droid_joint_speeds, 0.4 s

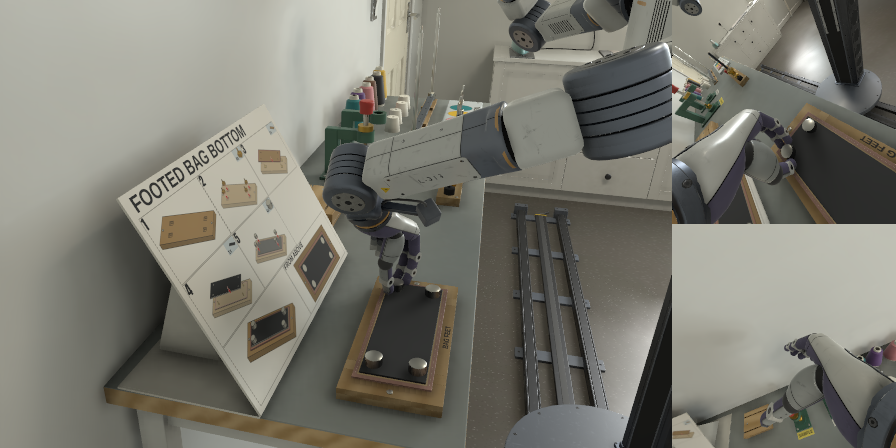R joints 39 64 4 116 -113 84 -91, 544 -362 459, 49 66 -57, 75 -65 -11, 96, tips 15 -12 123, 21 106 124, 4 106 125, -13 107 122, -28 104 102. L joints 79 42 -106 69 129 -72 -108, 526 242 43, 0 0 -100, 52 85 0, 23, tips 15 -28 124, 24 -65 125, 7 -67 126, -10 -42 59, -22 -41 52. Torso joints 782. Base. Camera 576 1036 515, 5 -90 -43, -100 -6 2

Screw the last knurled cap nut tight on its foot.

[0.02, 0.00, -0.01, -0.01, 0.00, 0.00, 0.00, 0.00, 0.000, 0.000, 0.000, 0.000, 0.000, 0.000, 0.000, 0.000, 0.000, 0.000, 0.000, 0.000, 0.000, 0.000, 0.000, 0.21, 0.50, -0.37, 0.84, -0.29, 1.49, 1.86, 0.75, 0.000, 0.000, 0.000, 0.001, -0.003, 0.000, 0.000, 0.000, 0.000, 0.000, 0.004, 0.007, 0.002, 0.002, 0.010, -0.002, 0.000, 0.000, 0.000]
